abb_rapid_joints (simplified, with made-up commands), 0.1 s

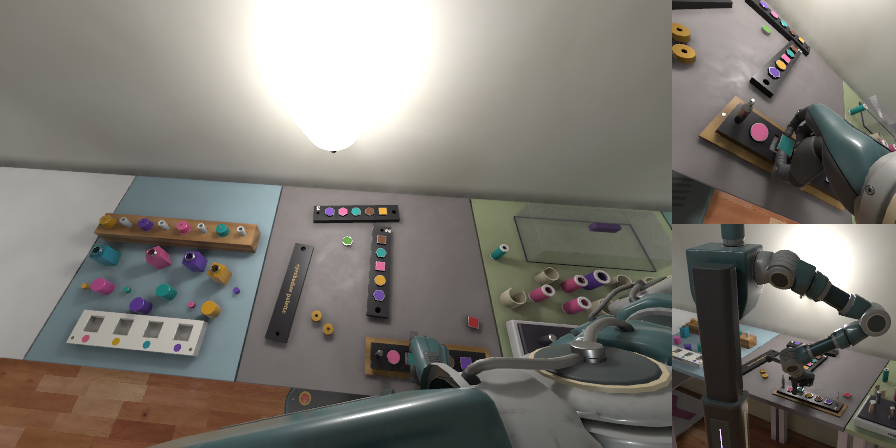R joints 25 62 -120 129 -34 -85 128, 156 -204 29, -1 0 -100, 97 -25 -1, 12, tips 18 28 106, 18 65 108, 6 45 63, -10 43 56, -22 42 51. Torso joints 825. Base. Camera 118 -16 752, 52 -9 -85, -17 -99 0
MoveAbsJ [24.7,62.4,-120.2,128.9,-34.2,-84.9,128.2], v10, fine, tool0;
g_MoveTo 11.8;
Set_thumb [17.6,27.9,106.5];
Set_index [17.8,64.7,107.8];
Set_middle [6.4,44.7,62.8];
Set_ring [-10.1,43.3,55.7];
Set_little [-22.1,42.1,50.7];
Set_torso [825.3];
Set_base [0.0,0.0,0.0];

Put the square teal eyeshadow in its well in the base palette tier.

MoveAbsJ [24.6,61.5,-119.5,127.9,-33.4,-84.9,128.6], v40, fine, tool0;
g_MoveTo 0.0;
Set_thumb [17.9,32.1,103.9];
Set_index [18.5,58.5,105.1];
Set_middle [6.3,44.2,63.4];
Set_ring [-10.4,42.6,56.0];
Set_little [-21.7,42.1,50.7];
